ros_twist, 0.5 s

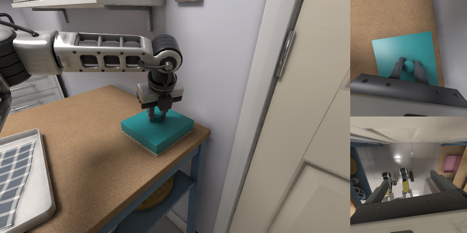R 354 -236 182, 0 0 -100, -2 -100 0, 110. L 488 298 59, 23 32 -92, 81 -59 0, 29. Base. Head 28 31. Camera 120 42 327, 76 40 -52, 47 -88 0

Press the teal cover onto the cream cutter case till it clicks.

right_twist: {linear: {x: 0.000, y: 0.000, z: 0.000}, angular: {x: 0.00, y: 0.00, z: 0.00}}
right_gripper: {position: 0.110}
left_twist: {linear: {x: 0.001, y: -0.001, z: -0.021}, angular: {x: 0.00, y: 0.00, z: 0.00}}
left_gripper: {position: 0.015}
cmd_vel: {linear: {x: 0.000, y: 0.000}, angular: {z: 0.000}}
head: {pan: 0.00, tilt: 0.00}
